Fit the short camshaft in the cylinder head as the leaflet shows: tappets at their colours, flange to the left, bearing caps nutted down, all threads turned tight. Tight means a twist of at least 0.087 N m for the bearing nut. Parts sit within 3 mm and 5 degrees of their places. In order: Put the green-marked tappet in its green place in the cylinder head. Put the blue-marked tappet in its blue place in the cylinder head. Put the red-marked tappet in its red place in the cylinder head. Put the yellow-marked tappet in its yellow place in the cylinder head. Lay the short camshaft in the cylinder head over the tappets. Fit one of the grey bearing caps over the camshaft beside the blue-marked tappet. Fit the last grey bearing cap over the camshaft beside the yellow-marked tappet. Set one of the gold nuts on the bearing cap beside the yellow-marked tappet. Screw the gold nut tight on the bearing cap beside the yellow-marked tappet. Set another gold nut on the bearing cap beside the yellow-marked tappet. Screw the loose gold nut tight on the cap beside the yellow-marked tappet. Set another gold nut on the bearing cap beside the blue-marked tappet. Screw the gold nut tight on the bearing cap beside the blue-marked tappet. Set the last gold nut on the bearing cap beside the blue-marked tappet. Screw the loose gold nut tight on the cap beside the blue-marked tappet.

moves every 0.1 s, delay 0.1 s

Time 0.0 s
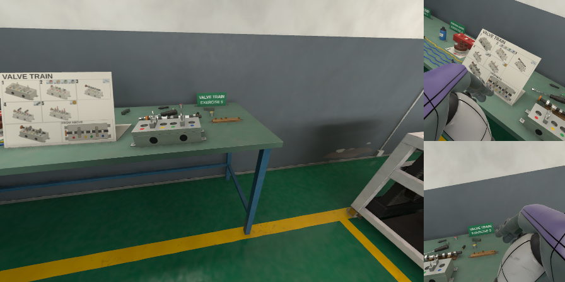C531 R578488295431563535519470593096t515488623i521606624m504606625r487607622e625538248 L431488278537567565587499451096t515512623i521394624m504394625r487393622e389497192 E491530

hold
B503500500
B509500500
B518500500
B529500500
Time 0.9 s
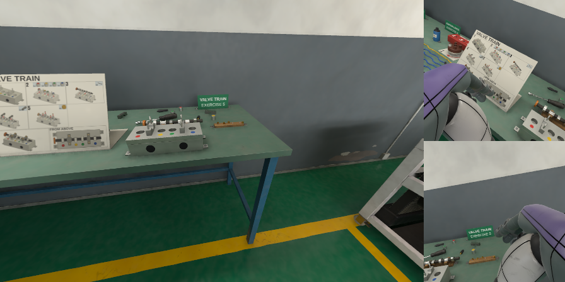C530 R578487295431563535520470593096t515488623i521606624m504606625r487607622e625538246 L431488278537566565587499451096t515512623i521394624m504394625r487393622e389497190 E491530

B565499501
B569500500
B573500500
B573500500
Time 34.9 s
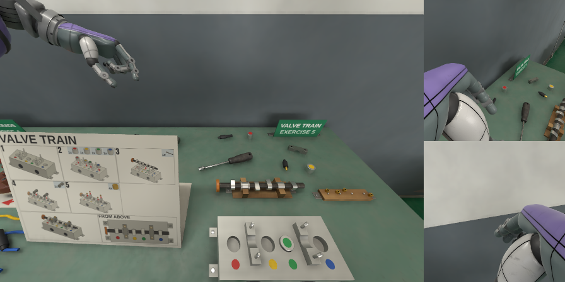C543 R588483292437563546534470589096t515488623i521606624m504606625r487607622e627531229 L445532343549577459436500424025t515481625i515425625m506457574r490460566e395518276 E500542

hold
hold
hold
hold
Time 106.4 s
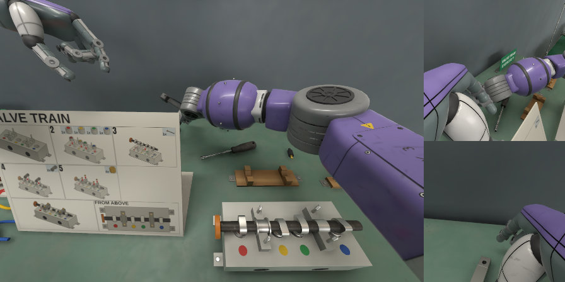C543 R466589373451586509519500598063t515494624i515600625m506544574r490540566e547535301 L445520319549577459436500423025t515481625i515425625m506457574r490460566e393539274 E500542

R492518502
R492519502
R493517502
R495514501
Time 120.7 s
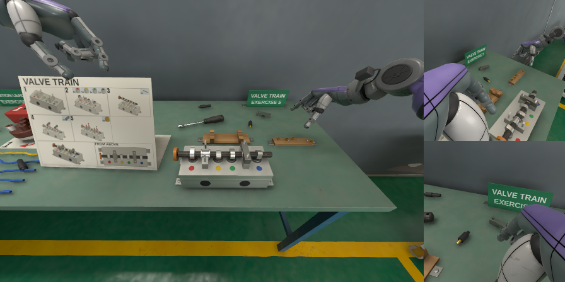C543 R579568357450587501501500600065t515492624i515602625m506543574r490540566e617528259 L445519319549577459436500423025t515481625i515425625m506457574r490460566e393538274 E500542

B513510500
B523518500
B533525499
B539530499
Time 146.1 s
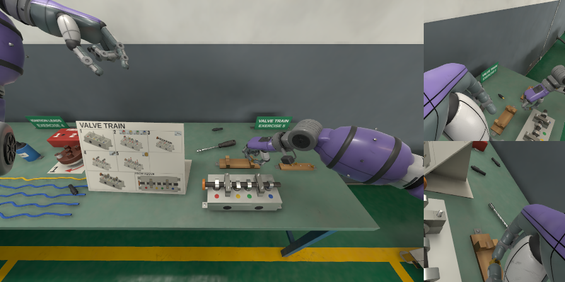C543 R539610339497600503423496563000t517535606i519556608m507545563r490543556e611556269 L445523337549577459436500423025t515481625i515425625m506457574r490460566e403541289 E500542

R459506483500470501500
R459508483500477500500
R462509484500484500500e481507517
R470508487500492500500
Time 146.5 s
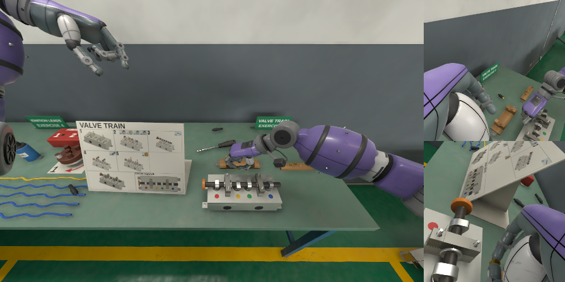C543 R524612333496600502406495533000t517535606i519556608m507545563r490543556e604560276 L445523337548577459436500423025t515481625i515425625m506457574r490460566e403541289 E500542

R481505493
R491503496
hold
R500500500
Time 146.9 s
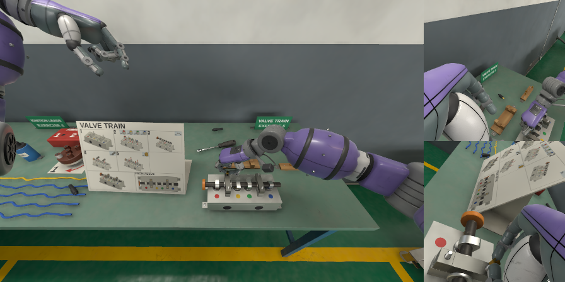C543 R515615329496600501404495526000t517535606i519556608m507545563r490543556e600562280 L445523337549577459436500423025t515481625i515425625m506457574r490460566e403541289 E500542

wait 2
R500501500
R500503500
R500504500
R500504500
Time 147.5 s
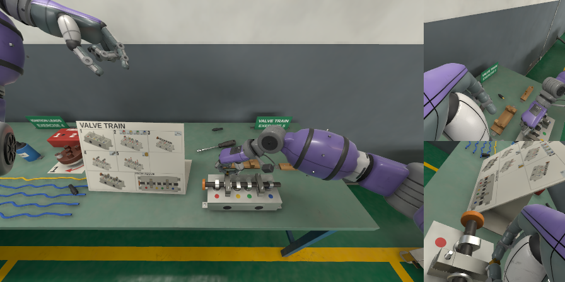C543 R515615329496600502404495527000t517535606i519556608m507545563r490543556e599562280 L445523337549577459436500423025t515481625i515425625m506457574r490460566e403541289 E500542

R500505500t501507497i502492495
R500505500
R500504500
hold
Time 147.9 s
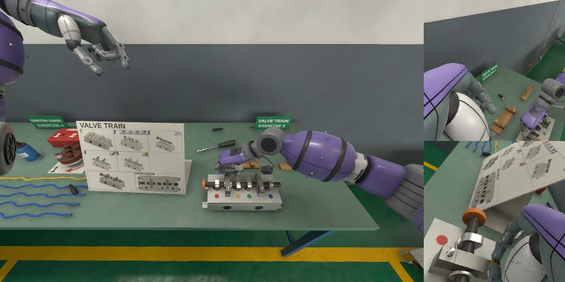C543 R515617329495600502404495527000t517535606i519555608m507545563r490543556e599563280 L445523337549577459436500423025t515481625i515425625m506457574r490460566e403541289 E500542

R500501499
hold
R500501499500501500500t501508496
R500501500500509500500
R500501500500519500500i501491495
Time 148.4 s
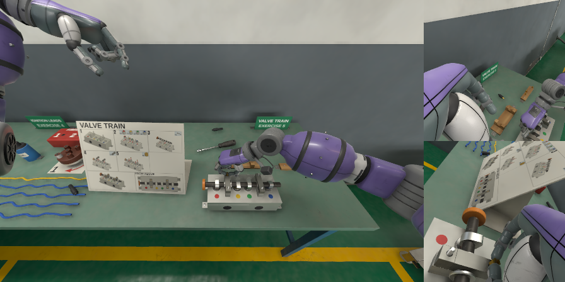C543 R515617330495600502404495528000t517535606i520555608m507545563r490543556e599563280 L445523337549577459436500423025t515481625i515425625m506457574r490460566e403541289 E500542

R501501499500532499500t502509496e505510489
R501502499499542499500
R501501499500548500500
R501501499501551500500
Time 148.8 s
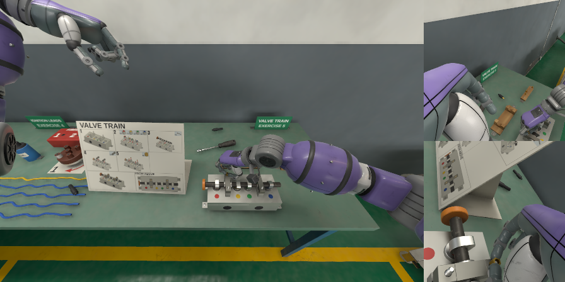C543 R516617330497600502427497569000t517535606i520555608m507545563r490543556e600566276 L445523337549577459436500423025t515481625i515425625m506457574r490460566e403541289 E500542

R501501499501553500500
R501501499501554500500
R501501499501553500500
R500500499501550500500e454524511
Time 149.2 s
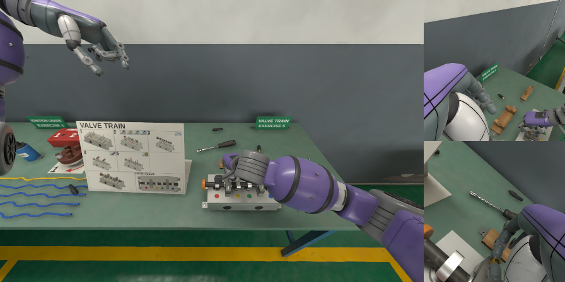C543 R516617329499600504483496598000t517535606i521555608m507545563r490543556e591578276 L445523337549577459436500423025t515481625i515425625m506457574r490460566e403541289 E500542

R500500499500538500500
R500500499500523499500
R500500499500515499500
R500500500500513500500
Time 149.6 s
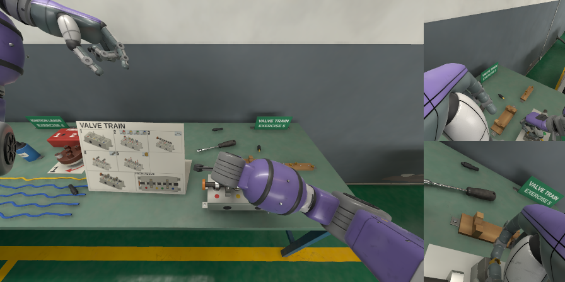C543 R516617329502600504537495593000t518535606i521555608m507545563r490543556e577586279 L445523337548577459436500423025t515481625i515425625m506457574r490460566e403541289 E500542

R500500500500513500500
R497500500500512500500e489497509
R495500499500512500500e499465532
R498501500500515500500e503446542
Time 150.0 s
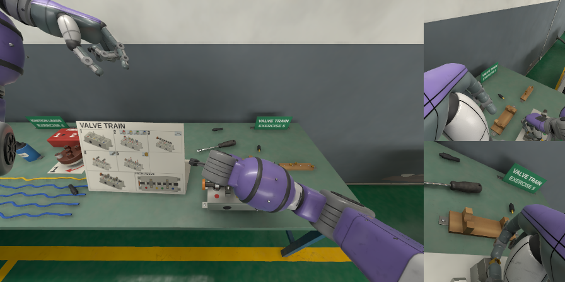C543 R516617329502600504553495585000t517536606i520556608m507545563r490543556e572587280 L445523337549577459436500423025t515481625i515425625m506457574r490460566e403541289 E500542

R502500500500520500500e495443540
R503500500499518500500e491461526
hold
hold
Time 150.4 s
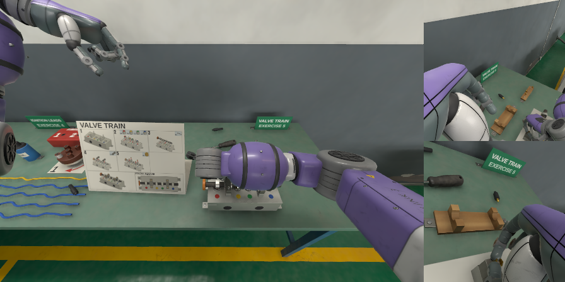C543 R516617329503600504571495570000t519536605i521554607m507545563r490543556e571567295 L445523337549577459436500423025t515481625i515425625m506457574r490460566e404541289 E500542

R502499498500500500500
hold
Rt501508497i500492495
R502500499500499500500t500504499i500496498
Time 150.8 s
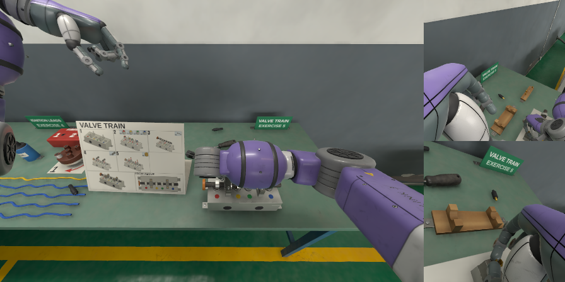C543 R516617329503600503571495570000t519536605i521554607m507545563r490543556e570566295 L445523337549577459436500423025t515481625i515425625m506457574r490460566e403541289 E500542

R502499499500497500500t500499500i501500500e504493502
R502499498500491500500i501501500e509485504
R502500499500483500500t499498500i500502500
R501500500500473500500t499498500i500502499
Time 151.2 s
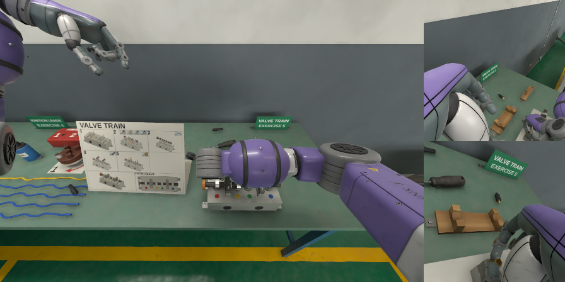C543 R516617329504600504566495575000t520535606i521556608m507545563r490543556e571563296 L445523337549577459436500423025t515481625i515425625m506457574r490460566e403541289 E500542

R501500500500462500500t499497500i500503499e534481493
R501499501500454501500t498493501i499508500m500499505r500498504
R500499501499450501500i498507500m500499506r500497506
R500500500499449500500t499498500m500500506r500497507
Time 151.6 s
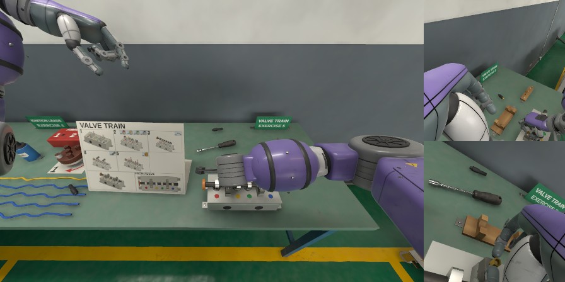C543 R516617329501600505519495598008t518529607i520561607m507544565r490542558e583556294 L445523337549577459436500423025t515481625i515425625m506457574r490460566e403541289 E500542

R499499501500448500500t500502499i498501500m499500506r500499506
R499499501500449501500m499500505
R499500500500448501500t500501500m500500504e521472490
R499499500500454502500r500500501
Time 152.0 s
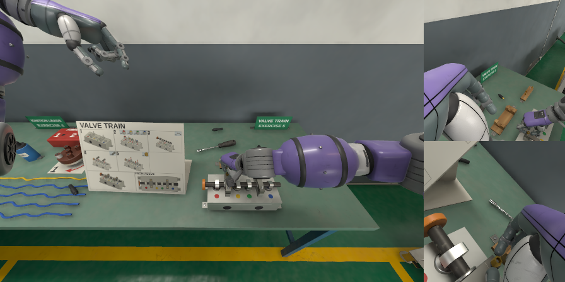C543 R516618329499600503451497587009t518530606i518564608m506543572r490540565e597549287 L445523337549577459436500423025t515481625i515425625m506457574r490460566e403541289 E500542

R499497501501465502500
R499498501501475502500m500500501
R499499500500478501500
R499500501500478500500
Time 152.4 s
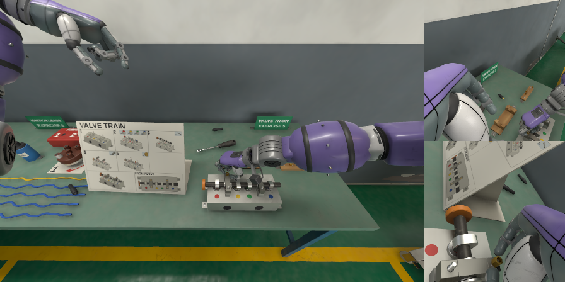C543 R516618329496600502417496555009t518530606i518564608m506544574r490540566e599538287 L445523337549577459436500423025t515481625i515425625m506457574r490460566e403541289 E500542

R500499503500479500500e489486508
R499500502500480500500
R499500499499480500500e507529495
R499500499500480500500
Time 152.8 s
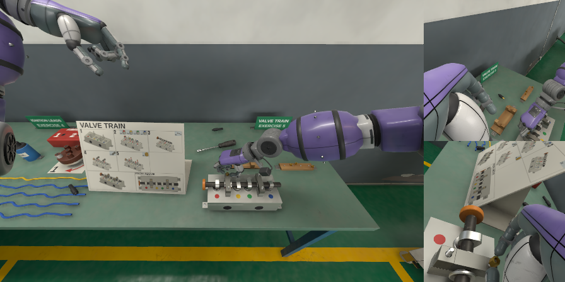C543 R515618330496600501404496529009t518530606i518564608m506544574r490540566e595532291 L445523337549577459436500423025t515481625i515425625m506457574r490460566e403541289 E500542

R500500499500479500500e502531496
R499500500500469500500
R500501499500458500500
R498500500500451501500
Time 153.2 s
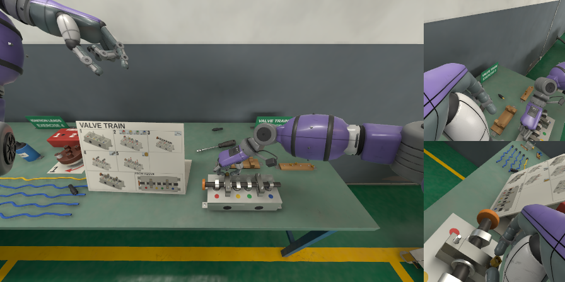C543 R515617329496600499400496492009t518530606i518564608m506544574r490540566e595544290 L445523337549577459436500423025t515481625i515425625m506457574r490460566e403541289 E500542

R498500499500450501500e458509522
R498501499500449500500
R499500499500449499500
R500501499500450499500e449499518
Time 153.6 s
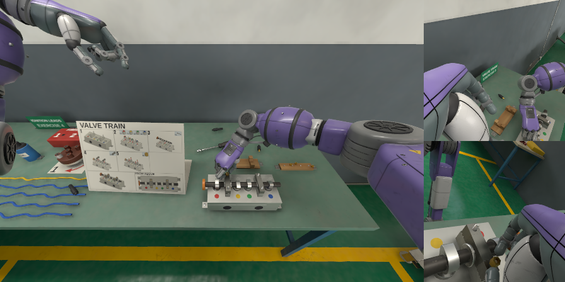C543 R515617329496600497423495436009t518530606i518564608m506544574r490540566e580550298 L445523337548577459436500423025t515481625i515425625m506457574r490460566e403541289 E500542

R500501499500450499500e449493516
R500501499501451499500
R500501499501453499500
R501500500501462499500e469494504
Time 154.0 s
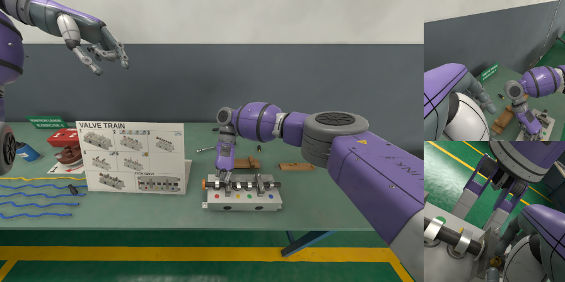C543 R514618328498600495490494401009t518530606i518564608m506544574r490540566e560549303 L445523337549577459436500423025t515481625i515425625m506457574r490460566e403541289 E500542

R502500501501471498500
R502500501501484499500
hold
hold
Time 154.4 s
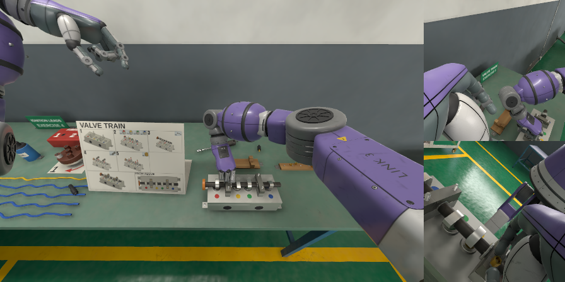C543 R515618328501600495524495403009t518530606i518564608m506544574r490540566e551547305 L445523337549577459436500423025t515481625i515425625m506457574r490460566e403541289 E500542

hold
R500500500500507499500
R499499501500516499500
R500499501500527500500
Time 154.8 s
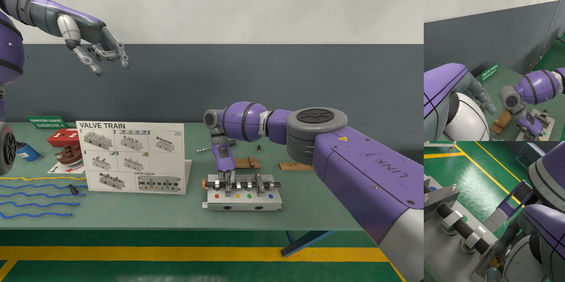C543 R515618328501600495519495402009t518530606i518564608m506544574r490540566e551547305 L445523337549577459436500423025t515481625i515425625m506457574r490460566e403541289 E500542

R500500501501534500500
R501501500500531500500e526501497
R500501500500523500500
R500500501500513501500
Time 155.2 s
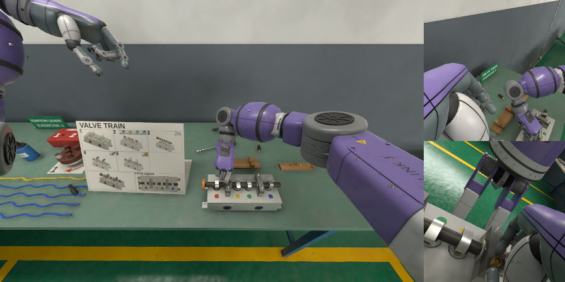C543 R514618328500600495478495403009t518530606i518564608m506544574r490540566e560549304 L445523337549577459436500423025t515481625i515425625m506457574r490460566e403541289 E500542

hold
R500500500
hold
Rt500503500i500497500
Rt500505500i501495500
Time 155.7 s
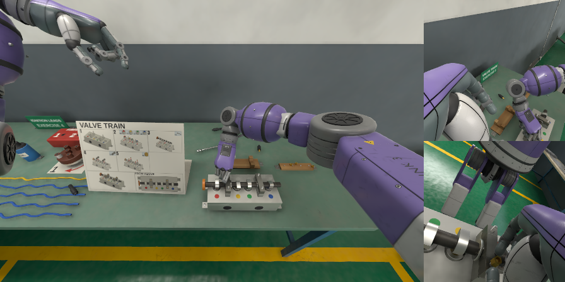C543 R515618328498600496470495405009t518530606i518564608m506544574r490540566e563549303 L445523337549577459436500423025t515481625i515425625m506457574r490460566e403541289 E500542

hold
Ri501495500
Rt500502500i500495500
Ri500495500
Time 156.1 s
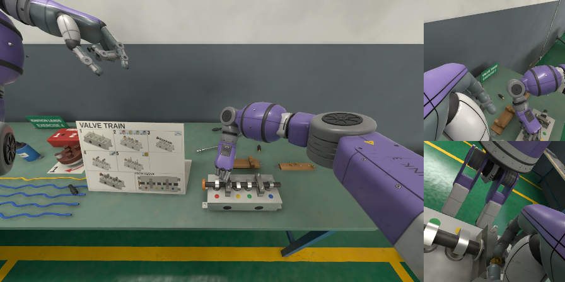C543 R515618328498600496471495405002t518534607i519558608m506544574r490540566e563549303 L445523337549577459436500423025t515481625i515425625m506457574r490460566e403541289 E500542

Rt500498500i500499500
Rt500502498i501497498m500500499r500500499
Rt500506496i501494496m500500497r500500497
Rt501508496i502492495
R500500500500502500500m500500497r500500497
R500500501500510500500t501508497i502491496m500500497r500500497
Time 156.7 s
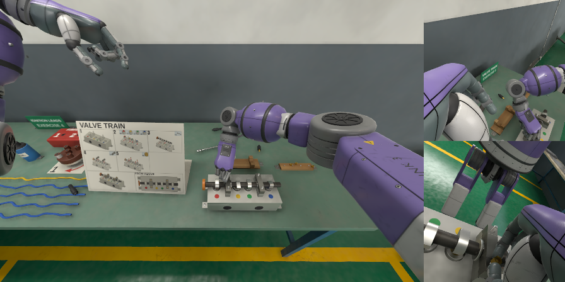C543 R515618328499600496471495405000t518536605i519556607m507544572r490540563e563549303 L445523337549577459436500423025t515481625i515425625m506457574r490460566e403541289 E500542

R500500501500520500500m500500497
R501500501500532500500m500500497r500500497e531499492
R501500501500542500500i500491495m500500497r500501497
R502500501500549500500m500500497
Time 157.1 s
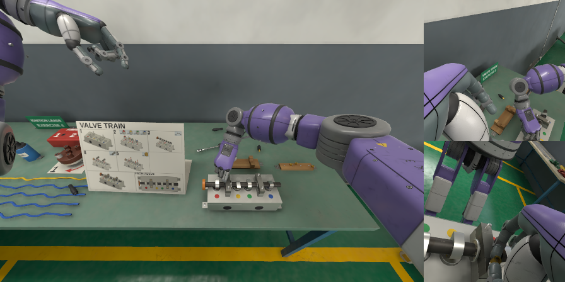C543 R514618329498600496453496412000t517536606i521555608m506544569r490540561e570549301 L445523337549577459436500423025t515481625i515425625m506457574r490460566e403541289 E500542

R502500501500553500500e550494478
R502500501500554500500t502508496m500500497r500501498
R502500501500551501500e538484480
R502500500501542501500
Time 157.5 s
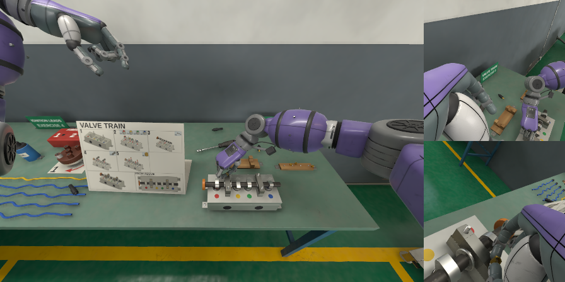C543 R515618329497600499405497470000t517536606i521555608m507544565r490541558e589547294 L445523337549577459436500423025t515481625i515425625m506457574r490460566e403541289 E500542

R501500500501532501500m500501499r500501499
R501500500500527500500e505474498
R501500500500525500500
R501500500500523500500e490462508
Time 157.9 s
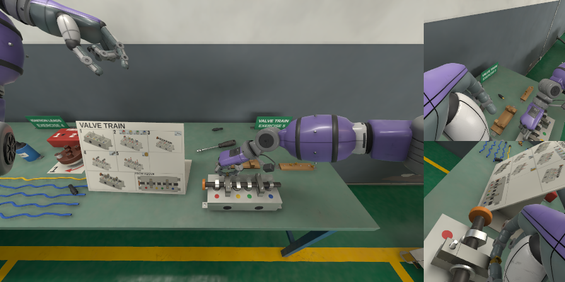C543 R515618330496600501402496520000t517536606i521555608m507545563r490543556e596538290 L445523337549577459436500423025t515481625i515425625m506457574r490460566e403541289 E500542

R501501498500520500500
R500500498499518500500e504501497
R500500499500518500500
R501500499500518500500t504508496
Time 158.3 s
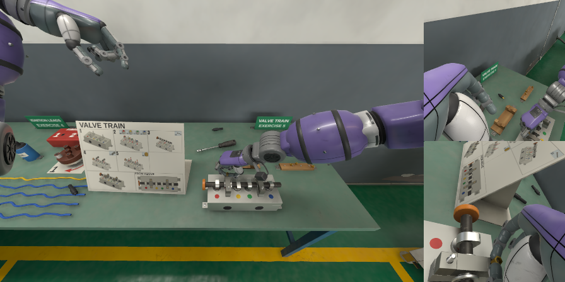C543 R516618329497600502411496545000t517536606i521555608m507545563r490543556e595530291 L445523337549577459436500423025t515481625i515425625m506457574r490460566e403540289 E500542

R501501499500520500500
R501501499500531500500e507532492
R501500499500544500500
R501500499501552500500e486534505
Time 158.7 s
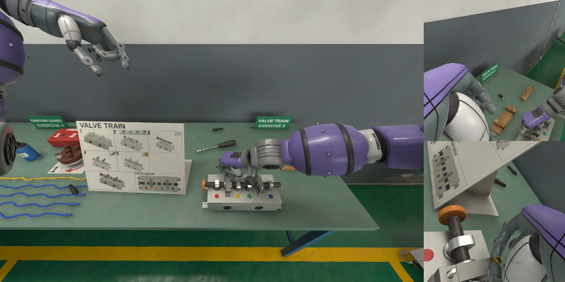C543 R516618329497600503426496567000t517536606i521555608m507545563r490543556e599541287 L445523337549577459436500423025t515481625i515425625m506457574r490460566e403541289 E500542

R500500498501555499500
R500500498501555499500
R499500498500554499500e457526519
R499500498500552499500
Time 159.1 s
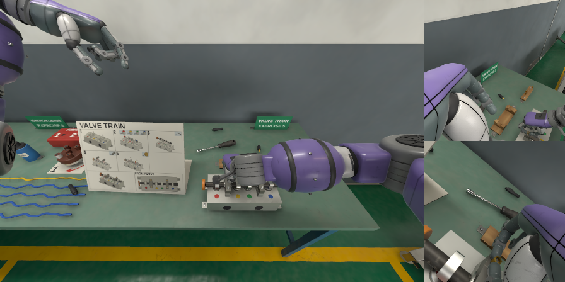C543 R516618329500600505497495600000t518536606i521555608m507545563r490543556e590554291 L445523337548577459436500423025t515481625i515425625m506457574r490460566e403541289 E500542

R499500498500549499500e455521514
R499500498500542499500
R499500499499531499500e470504509
R499500499499518499500
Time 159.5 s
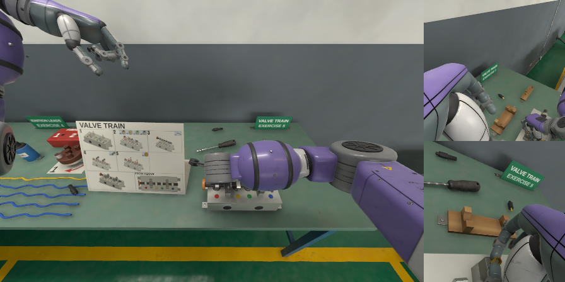C543 R516618328502600505559495581000t518536606i521555608m507545563r490543556e574562296 L445523337548577459436500423025t515481625i515425625m506457574r490460566e403541289 E500542

hold
R499500499499502499500
hold
hold
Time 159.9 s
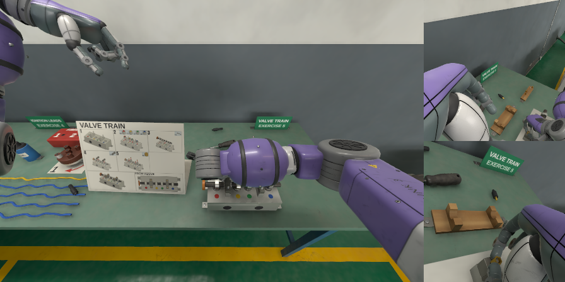C543 R516618328503600504571495570000t518536606i521555608m507545563r490543556e570562298 L445523337549577459436500423025t515481625i515425625m506457574r490460566e403541289 E500542

hold
R499500500t504509496
Re499511496
Rt503507497i499493496e500517493
